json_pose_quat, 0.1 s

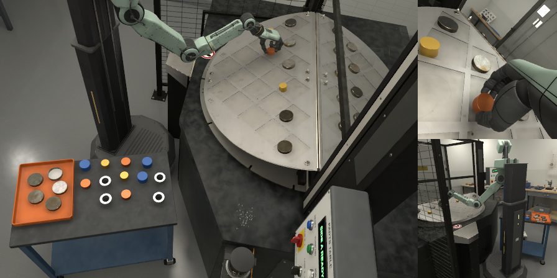R 666 503 974, 24 6 -97, 81 54 23, 37, tips 19 26 149, 32 82 150, 9 82 149, -13 52 68. Base. Camera 842 -1142 2292, -15 56 -81, 92 39 9
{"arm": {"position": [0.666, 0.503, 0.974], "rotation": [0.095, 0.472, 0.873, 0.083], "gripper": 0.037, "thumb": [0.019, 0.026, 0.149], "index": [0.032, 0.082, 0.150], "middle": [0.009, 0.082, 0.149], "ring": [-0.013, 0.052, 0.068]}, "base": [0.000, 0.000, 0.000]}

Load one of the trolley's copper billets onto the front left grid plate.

{"arm": {"position": [0.665, 0.500, 0.963], "rotation": [0.096, 0.472, 0.872, 0.088], "gripper": 0.022, "thumb": [0.023, 0.063, 0.137], "index": [0.028, 0.062, 0.144], "middle": [0.007, 0.066, 0.143]}}
